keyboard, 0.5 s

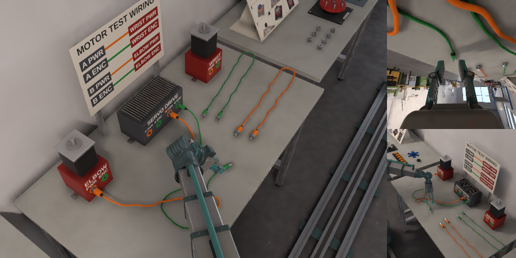R 84 1095 730, 54 79 28, -47 0 88, 32. Base. Camera 1152, 0 77 63, 100 0 0

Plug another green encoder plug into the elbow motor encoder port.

> d19 f28 w12 q2
